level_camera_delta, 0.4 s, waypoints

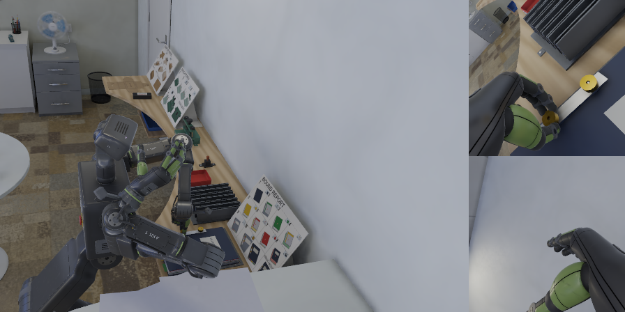R -143 606 1069, 4 -56 83, 90 -34 -27, 96, tips 15 -12 123, 21 106 124, 4 106 125, -13 107 122, -28 104 102. L -88 1267 1514, 1 100 0, 16 0 -99, 16, tips 16 -31 124, 24 -61 125, 6 -63 125, -10 -41 58, -21 -40 53. Base. Camera 2117, 5 50 87, 99 -10 0

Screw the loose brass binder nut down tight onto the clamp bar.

R500500500500500500500 L499499500502607500485t499487496i499505498m500506497r500499498l500499499 B500500500
